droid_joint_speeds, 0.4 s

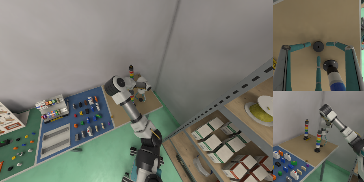R joints 140 20 102 123 65 49 -32, 236 -646 37, 0 0 -100, 12 99 0, 65, tips 0 -39 200, 33 20 199, -34 20 200. Torso joints 234. Base. Head -74 53. Camera 128 -81 949, 17 -57 -80, -96 -28 0

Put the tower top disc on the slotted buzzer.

[-0.01, 0.02, 0.04, 0.00, 0.03, -0.03, -0.01, 0.63, 0.000, 0.000, 0.000, 0.000, 0.000, 0.000, 0.000, 0.000, 0.000, 0.000, 0.000, 0.000, 0.000, 0.00, 0.00]
